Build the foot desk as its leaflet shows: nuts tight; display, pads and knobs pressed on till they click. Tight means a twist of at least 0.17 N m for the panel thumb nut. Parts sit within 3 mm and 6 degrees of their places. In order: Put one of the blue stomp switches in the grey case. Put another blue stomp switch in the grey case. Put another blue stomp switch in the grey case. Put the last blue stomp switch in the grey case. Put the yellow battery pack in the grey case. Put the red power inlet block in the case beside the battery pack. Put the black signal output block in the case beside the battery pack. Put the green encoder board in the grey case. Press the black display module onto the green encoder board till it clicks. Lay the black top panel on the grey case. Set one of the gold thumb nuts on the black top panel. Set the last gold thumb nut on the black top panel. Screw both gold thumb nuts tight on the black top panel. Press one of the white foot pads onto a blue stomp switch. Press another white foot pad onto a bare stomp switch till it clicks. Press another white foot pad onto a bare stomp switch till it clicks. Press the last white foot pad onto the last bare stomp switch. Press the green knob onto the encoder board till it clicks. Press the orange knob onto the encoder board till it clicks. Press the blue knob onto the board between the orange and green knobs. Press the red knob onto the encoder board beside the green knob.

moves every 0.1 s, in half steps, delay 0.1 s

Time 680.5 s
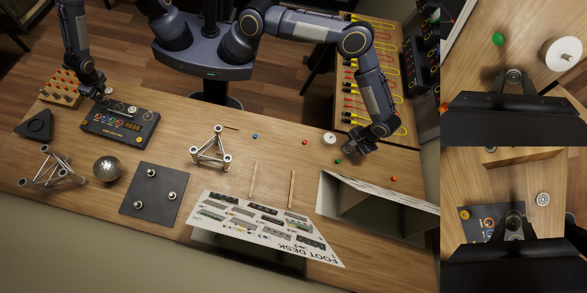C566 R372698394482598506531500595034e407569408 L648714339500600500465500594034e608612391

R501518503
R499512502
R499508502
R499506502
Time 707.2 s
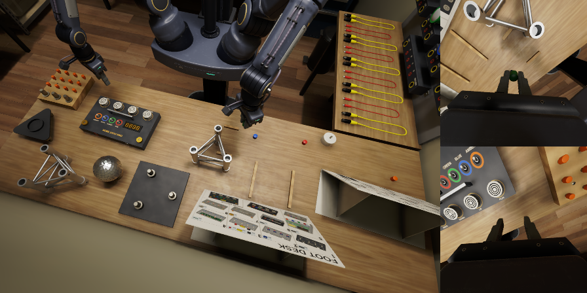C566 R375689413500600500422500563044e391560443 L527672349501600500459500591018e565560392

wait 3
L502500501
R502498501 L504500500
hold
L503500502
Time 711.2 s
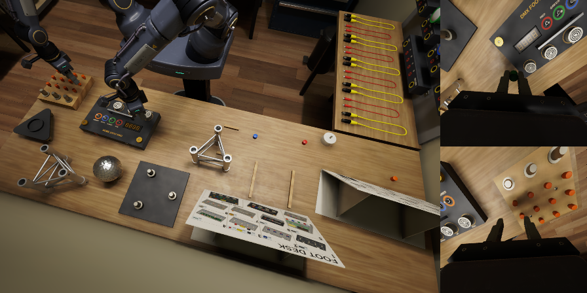C566 R342690413500600500422500562044e357560444 L425682364501600501457500590018e486573373

L381516525499498502500
L382516526
L388518524
L401518520e423556514
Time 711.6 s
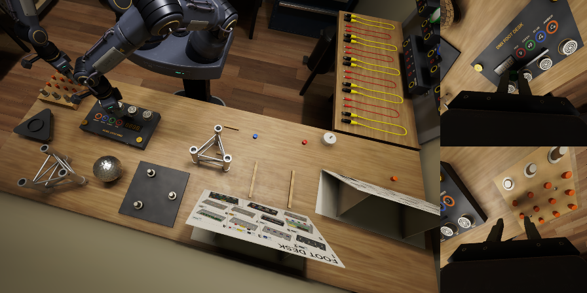C566 R342690414500600500422500562044e357560444 L397686369501600501456500590018e461584376

L428526514499498502500
L456532510
L479528504
L495516502
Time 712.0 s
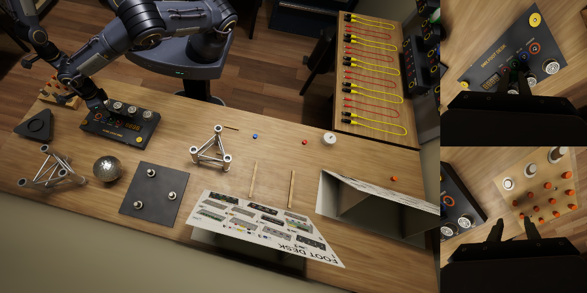C566 R342690413500600500422500562044e357560444 L386692372501600500455500589018e453592378

L502506501
hold
L502500501
hold
hold
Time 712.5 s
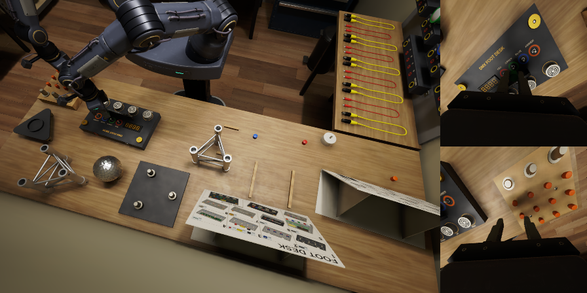C566 R342690414500600500422500562044e357560444 L385693371500600500455500589018e452593378

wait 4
L503514502
L504528500
L504534500
L503528499
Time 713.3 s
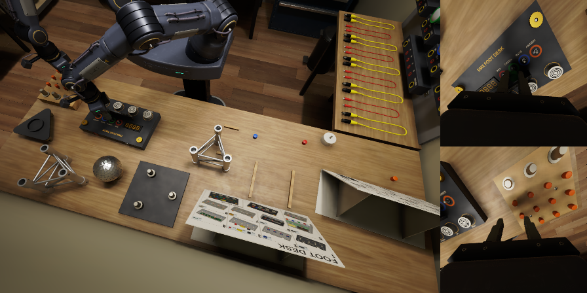C566 R342690414500600500422500562044e357560444 L386698371501600500455500589018e451596378

L502518501
L502510501
L502506501
L502506501
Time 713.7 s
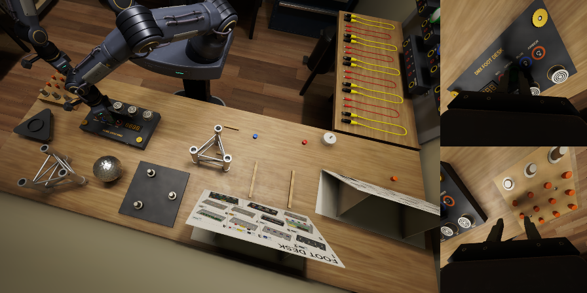C566 R342690414500600500422500562044e357560444 L386701371500600500455500589018e450598377

hold
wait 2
L503502502
L503506502
L503508502
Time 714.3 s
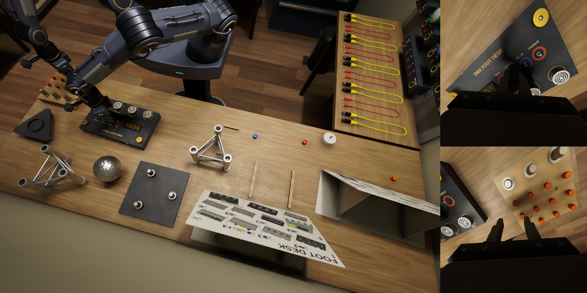C566 R342690414500600500422500562044e357560444 L386702371500600500455500589018e449599377

L502508501
hold
hold
hold
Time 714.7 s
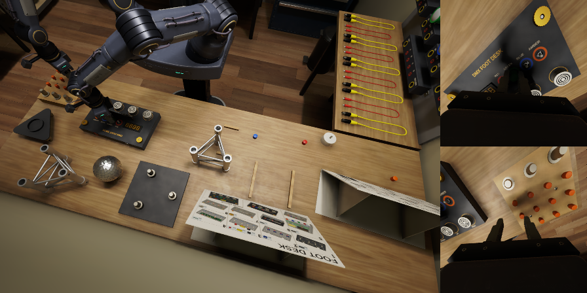C566 R342690414500600500422500562044e357560444 L386704371501600500455500589018e449599377

L502506501
L502510501
L503512502
L503514502
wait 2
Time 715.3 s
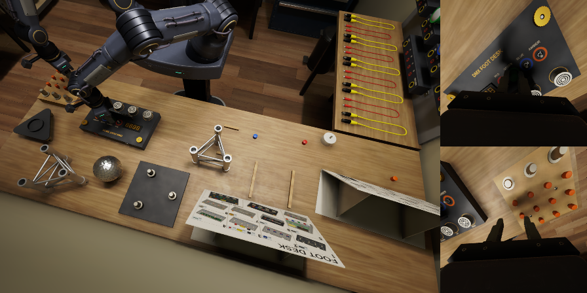C566 R342690414500600500422500562044e357561444 L386704371500600500455500589018e449600377

L503506502
L503498502
L503494502
L503490502
L502486501
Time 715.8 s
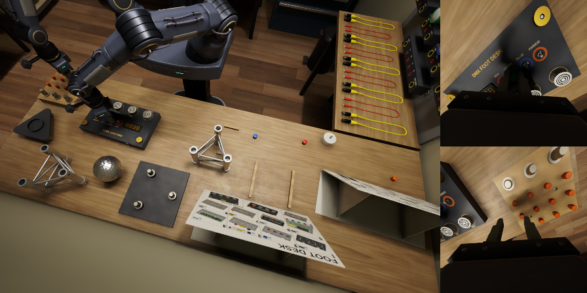C566 R341690413500600500422500562044e357561444 L386704371500600500455500589018e449599377

L502488501
L502492501
hold
L502494501
hold
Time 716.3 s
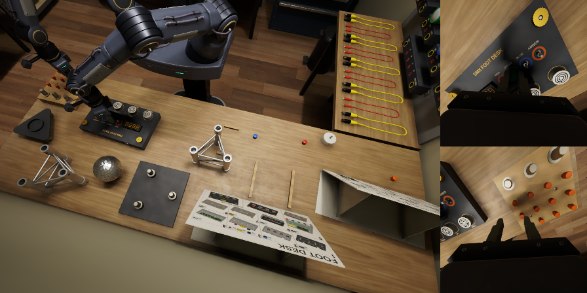C566 R342690413500600500422500562044e357560444 L386702371501600500455500589018e449598378

hold
L503504502
L503512502
L503512502
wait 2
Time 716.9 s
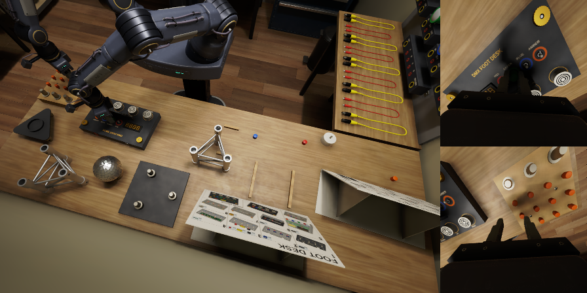C566 R342690414500600500422500562044e357560444 L386704371500600500455500589018e449599377

R502498501500500500495 L502500501500500500510
L502500501500500500508
hold
hold
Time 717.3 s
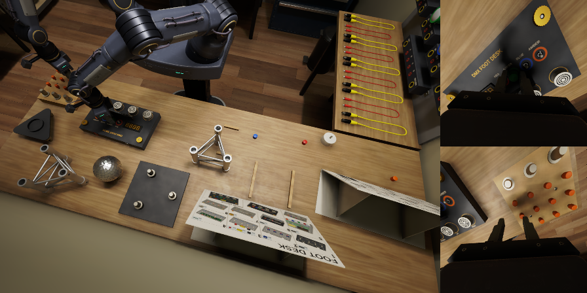C566 R342690413500600500422500562039e357560444 L386704371501600500455500589026e449599377

L502484501
L503458502
R514498499 L506428501
R537500491 L514406499e535448499
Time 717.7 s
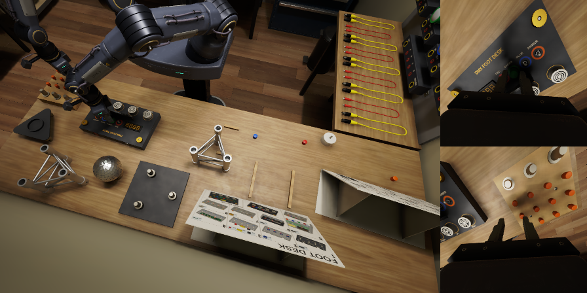C566 R342690413501600500422500563039e357560444 L386697371500600500455500589026e451594378

R564502483 L543408492
R589502476 L589440484500502500500
R608502471 L622470479
R614502468 L632484478
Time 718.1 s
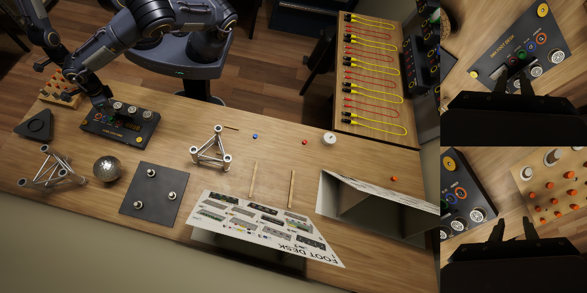C566 R359690408500600500422500562039e363559437 L401683368500600500456500590026e466581375

R616504469 L629488478501502498500
R616506469 L630488477
R618504470 L632488478
R616504469 L629488478500502500500e605470501
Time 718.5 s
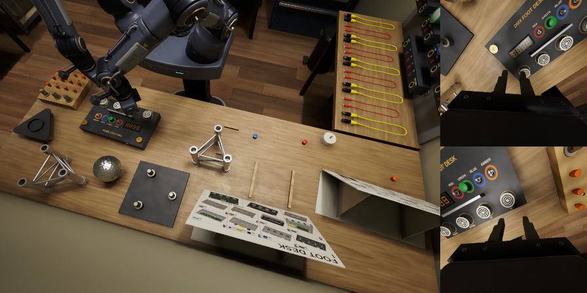C566 R379691402500600501422500562039e373558426 L425681364501600500457500590026e481574374

R619504468 L631488479
R619504468 L632488478500502500500
R616504469 L630488477
R614504468 L629488478501502498500
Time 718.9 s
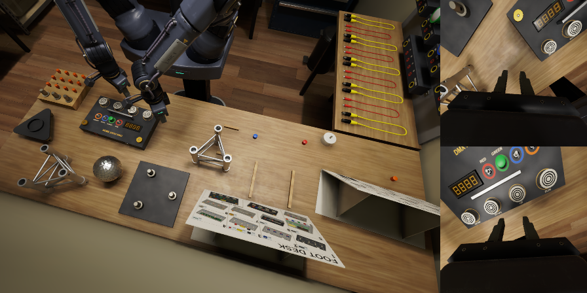C566 R407693394500600501422500563039e396559413 L455679358500600500458500591026e508566378

R616504469498500499500 L629488478501502498500
R616504469e578516480 L629488478
R619504468e573520481 L632488478500502500500
R614504468500500500500e569522484 L627488477
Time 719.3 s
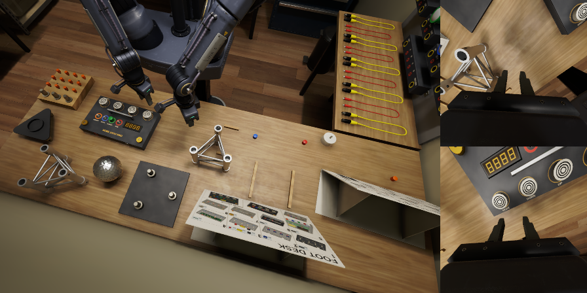C566 R431694387500600500422500563039e413562409 L482676353500600501459499591026e525562387

R609504469e565524486 L626490479
R602504473e560526488 L629492478499502497500
R584504476 L629500478
R565502482 L625508478500502500500
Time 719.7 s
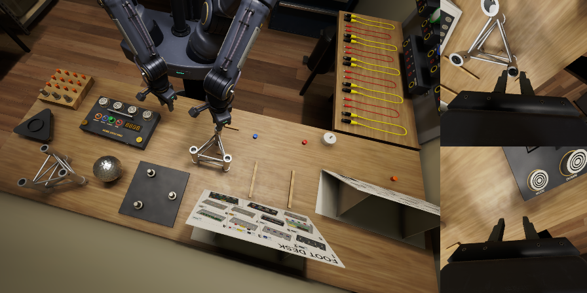C566 R452695381499600500422499563039e426567407 L508676348500600500460500592026e536561395

R546500487 L627518477500502500500
R528500495 L625526478
R513500498 L624532480
L624532480498502499500
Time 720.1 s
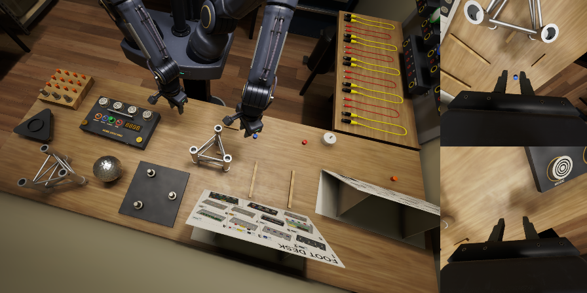C566 R459695379500600500422500563039e430568406 L531680343500600501461499592026e542564396

L622532479e550544493
L625532478e553550491
L624532480499502497500e550554489
L625532478
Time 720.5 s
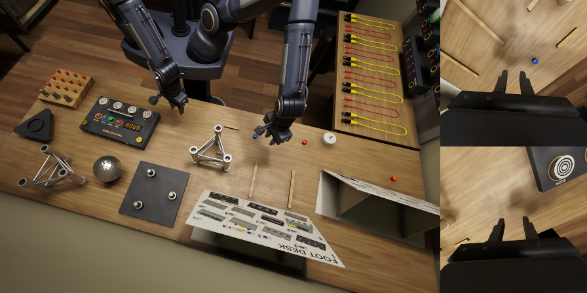C566 R459695379500600500422500563039e430569406 L557687338500600501462499593026e552572395

L624534480500502500500
L625532478
R499498502 L619532480498502499500
L609528481
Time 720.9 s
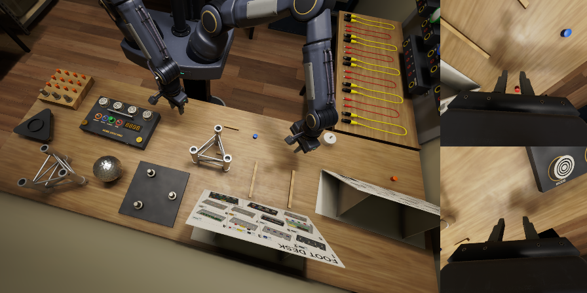C566 R459695379500600500422500563039e430569406 L586695333499600501464499593026e564590392

L588522485
L569516488
L549512491
L530506496
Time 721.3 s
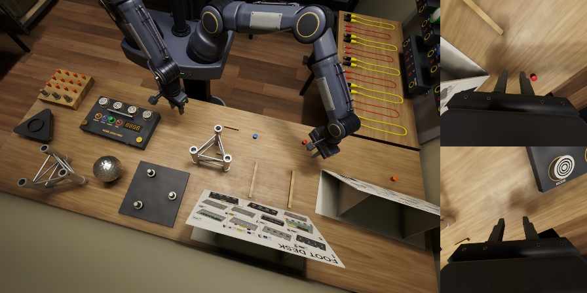C566 R459695379500600500422500563039e430569406 L602699330500600500464499593026e569601389

L514502499
hold
hold
hold
hold
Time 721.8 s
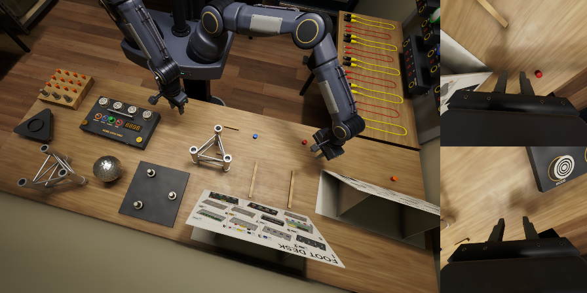C566 R459695379500600500422500563039e430569406 L604700329500600500464500593026e569603389

hold
R496498503 L495496502
hold
L496496503500502500500
hold
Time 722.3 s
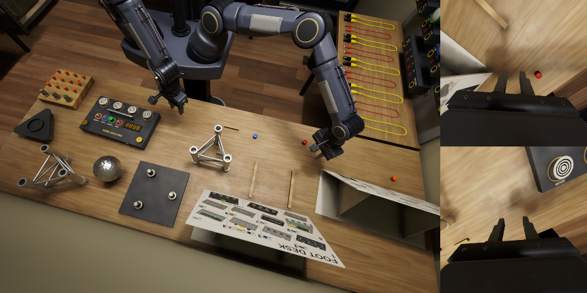C566 R459695379500600500422500563039e430568406 L603700329500600500464500593026e569603389

hold
B500501500
B500507500
B500517500
B500529500
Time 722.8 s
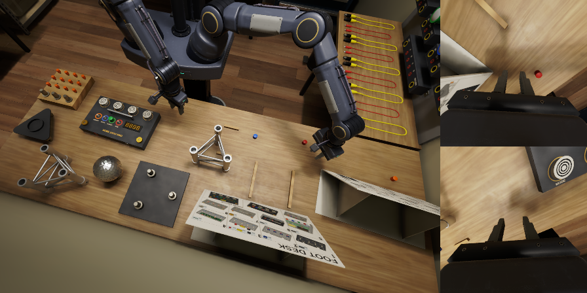C566 R460695378500600500422500563039e433569405 L605699329500600500465500594026e572603388

R503500502 B500538500
B500547500
B500555500
B500561500
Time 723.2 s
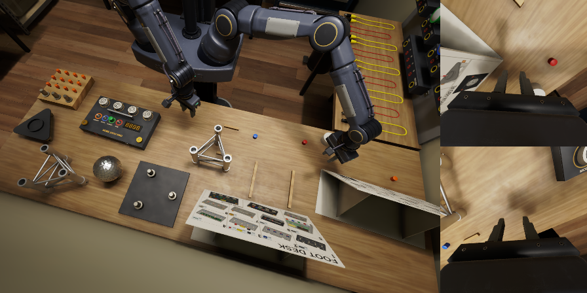C566 R477695374500600500422500563039e451569400 L621700325500600500465500594026e590603383

B500566500
B500567500
B500570500
B500568500
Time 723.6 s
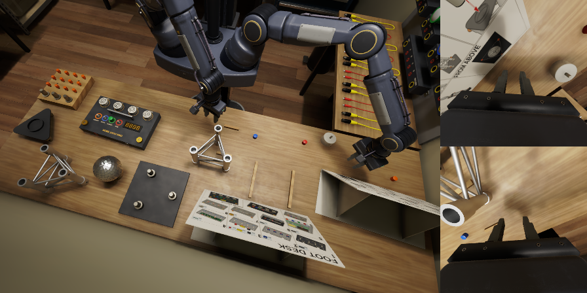C566 R503695367500600500422500563039e477569393 L648700318500600500465500594026e616603376

B500567500
B500562500
B500556500
B500549500
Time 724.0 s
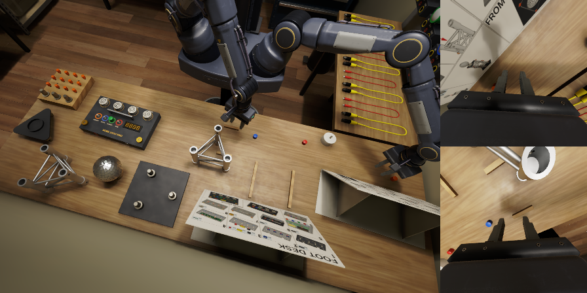C566 R529695360500600500422500563039e502568387 L674700311500600500465500594026e641603370

B500540500
B500531500
B500521500
B500510500
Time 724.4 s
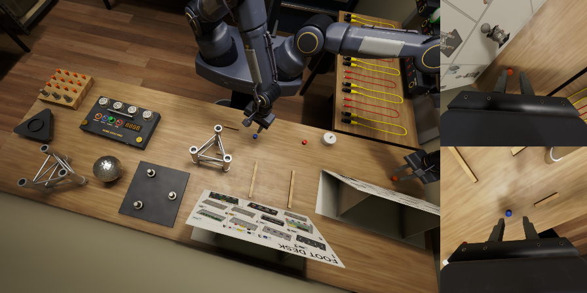C566 R544695356500600500422500563039e515568383 L689700307500600500465500594026e654602366

hold
hold
hold
hold
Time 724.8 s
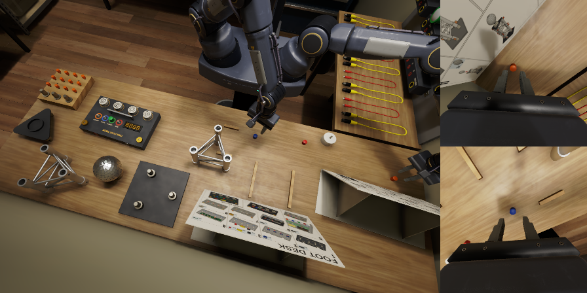C566 R545695356500600500422500563039e516568383 L690699306500600500465500594026e655603366

hold
hold
hold
R499518502 L501512503500500500514
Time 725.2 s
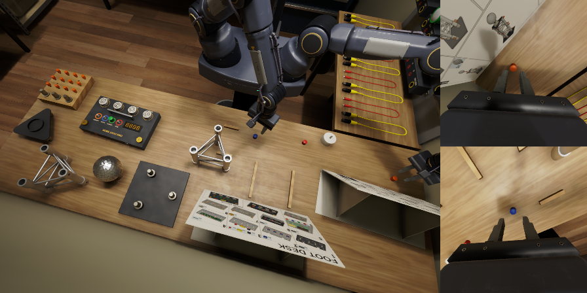C566 R545695356500600500422500563039e516569383 L690700306500600500465500594026e655603366

R501540503 L503528504
R502560501 L503544504
R502568501 L503548502
R501562503 L501544503
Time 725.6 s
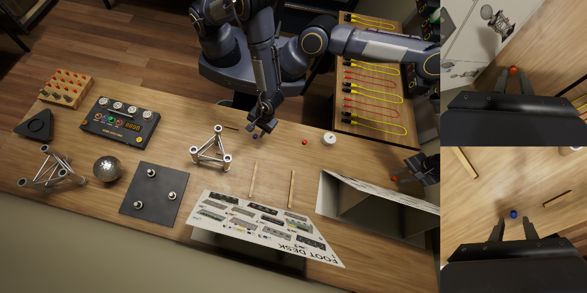C566 R546704356500600500422500563039e520574380 L691707306500600500465499594031e656607365

R501544503 L501532503
R499526502 L501518503
R498516503 L501510503
R499508502 L499502502
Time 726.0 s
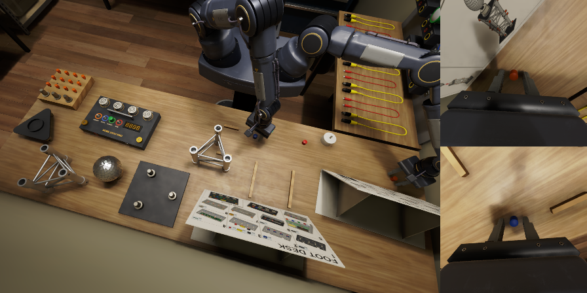C566 R546713356500600500422500563039e524581376 L691713306500600500465500594040e656612364

hold
R499498502
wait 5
L501498503
hold
